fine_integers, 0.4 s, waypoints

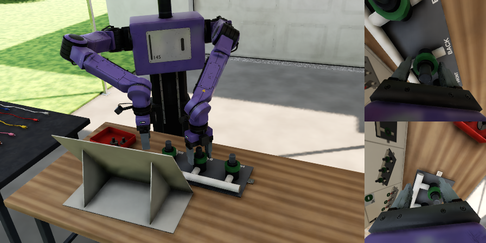R 540 -150 131, 0 0 -100, -100 7 0, 67. L 595 43 62, 0 0 -100, -37 93 0, 67. Base. Camera 1610 -125 799, -87 9 -49, 14 99 -6
53983,-14963,13069,21446,-22945,-15,6693,59505,4342,6161,-5859,30822,7,6701,0,0,0

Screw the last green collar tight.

53986,-14968,13136,21469,-22973,189,6693,59437,4387,6103,-13496,28329,-37,4200,54,1,1
